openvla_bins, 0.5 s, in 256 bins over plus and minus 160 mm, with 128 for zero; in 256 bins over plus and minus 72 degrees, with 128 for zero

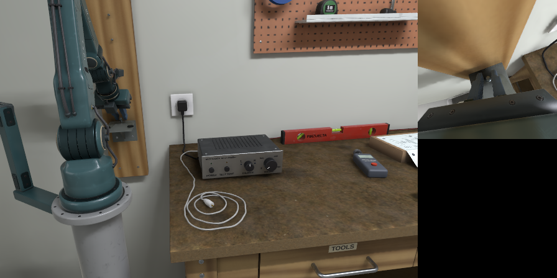R -311 -81 1035, 3 51 86, 100 -1 -3, 19. Camera 1271, -3 -94 -34

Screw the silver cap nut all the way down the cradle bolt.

128 127 128 127 85 113 44
